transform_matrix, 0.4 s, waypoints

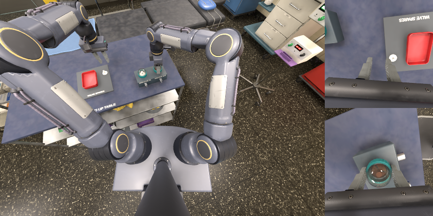R 539 35 74, 0 0 -100, -99 -13 0, 54. L 517 337 155, 0 0 -100, -17 99 0, 30. Base. Camera 32 2 615, 39 0 -92, 1 -100 0
right matrix: 0.133 -0.991 -0.002 0.539 -0.991 -0.133 0.001 0.035 -0.002 0.001 -1.000 0.074; gripper: 0.054
left matrix: -0.985 -0.172 0.002 0.517 -0.172 0.985 -0.003 0.337 -0.002 -0.004 -1.000 0.155; gripper: 0.030
base: 0.000 0.000 0.000

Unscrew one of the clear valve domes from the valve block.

right matrix: 0.871 -0.490 -0.003 0.539 -0.490 -0.871 -0.001 0.035 -0.002 0.002 -1.000 0.074; gripper: 0.044
left matrix: -0.985 -0.172 0.001 0.517 -0.172 0.985 -0.004 0.337 -0.001 -0.004 -1.000 0.155
